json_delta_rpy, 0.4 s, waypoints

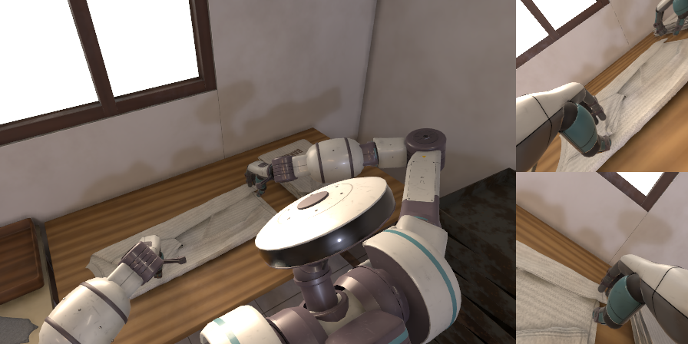R 813 -237 68, 27 0 -96, 96 0 27, 36, tips 22 30 153, 30 86 155, 6 86 154. L 645 224 67, 20 -3 -98, -96 21 -20, 35, tips 21 -30 153, 30 -86 155, 6 -86 155. Base. Camera -186 318 962, 71 -40 -58, -52 -86 -3

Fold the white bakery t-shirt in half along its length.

{"right": {"position": {"x": -4.5, "y": 2.6, "z": 34.3}, "rotation": {"roll": 0.1, "pitch": 10.1, "yaw": 0.0}, "thumb": {"thumb_x": 0.0, "thumb_y": 0.1, "thumb_z": 0.0}, "index": {"index_x": 0.3, "index_y": 0.6, "index_z": -0.1}, "middle": {"middle_x": -0.2, "middle_y": 0.8, "middle_z": 0.2}}, "left": {"position": {"x": 1.4, "y": 4.5, "z": 30.2}, "rotation": {"roll": 1.9, "pitch": 11.8, "yaw": -2.5}, "thumb": {"thumb_x": 0.0, "thumb_y": 0.3, "thumb_z": 0.7}, "index": {"index_x": 0.3, "index_y": 0.2, "index_z": 0.1}, "middle": {"middle_x": 0.0, "middle_y": 0.1, "middle_z": 0.0}}}
